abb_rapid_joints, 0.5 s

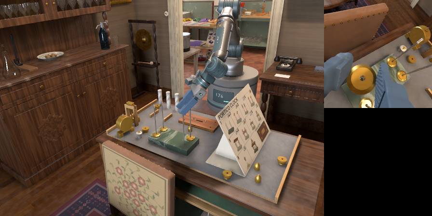R joints -14 42 88 -56 49 -80, 725 15 260, 38 -55 -75, -76 -65 9, 40. Torso joints 299. Base. Camera 1615 580 796, -71 -54 -45, -58 81 -6
MoveAbsJ [-14.1,42.2,87.8,-56.1,48.5,-79.8], vmax, fine, tool0;
g_MoveTo 39.6;
Set_torso [298.6];
Set_base [0.0,0.0,0.0];

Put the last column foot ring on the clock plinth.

MoveAbsJ [-14.2,47.4,88.4,-60.8,45.5,-73.1], vmax, fine, tool0;
g_MoveTo 29.8;
